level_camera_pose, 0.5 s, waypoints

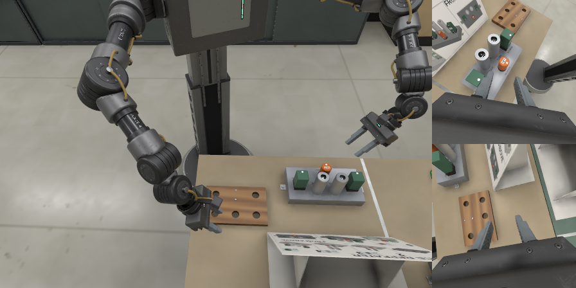R -23 785 329, 50 86 -3, -5 0 -100, 49. L 451 780 584, -62 76 -19, -29 0 96, 45. Camera 967, -3 79 62, 100 4 0
R494696332550586497495500400049 L613695396438576481471500596045

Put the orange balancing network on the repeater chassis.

done
